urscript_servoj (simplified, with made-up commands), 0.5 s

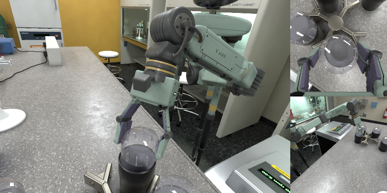R joints -26 105 69 73 97 95 -36, 881 -131 141, 41 -9 -91, -20 -98 0, 78. Torso joints 588. Camera 1141 -62 388, -86 -22 -45, -28 96 7
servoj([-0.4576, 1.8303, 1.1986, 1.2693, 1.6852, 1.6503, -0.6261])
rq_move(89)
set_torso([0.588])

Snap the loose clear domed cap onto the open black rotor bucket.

servoj([-0.4584, 1.8198, 1.2077, 1.2860, 1.6939, 1.6383, -0.6392])
rq_move(92)
